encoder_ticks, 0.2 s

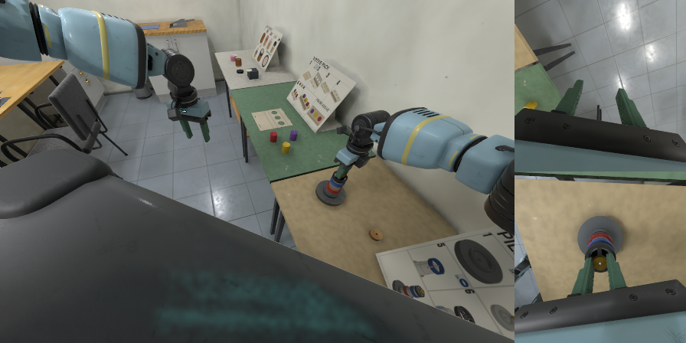R joints 100 9 -114 53 -75 71 -13, 585 -104 140, 0 0 -100, 81 -58 0, 21. L joints -34 130 26 100 116 -63 34, 449 389 260, 0 0 -100, -10 99 0, 55. Torso joints 508. Camera 96 30 629, 59 24 -77, 38 -92 0
3186,2149,751,2649,1197,2857,1900,21,1663,3532,2347,3188,3370,1332,2433,55,508

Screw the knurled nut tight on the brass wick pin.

3193,2149,736,2652,1210,2849,2229,14,1665,3532,2347,3189,3370,1332,2434,55,508
